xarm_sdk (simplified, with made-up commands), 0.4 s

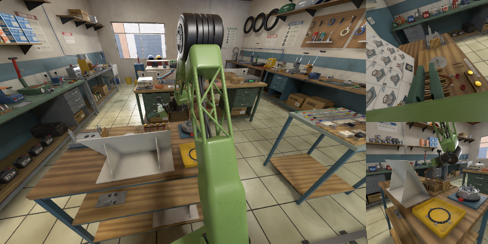R 788 118 202, 21 91 -35, 98 -22 0, 12. Base. Head -22 32. Camera 24 161 623, 78 -31 -54, -37 -93 0
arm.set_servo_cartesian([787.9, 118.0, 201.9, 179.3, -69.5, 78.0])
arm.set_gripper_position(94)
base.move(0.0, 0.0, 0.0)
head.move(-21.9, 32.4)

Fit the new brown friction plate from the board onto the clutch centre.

arm.set_servo_cartesian([789.1, 86.3, 236.7, 179.6, -57.0, 77.5])
arm.set_gripper_position(0)
base.move(0.0, -0.1, 0.0)
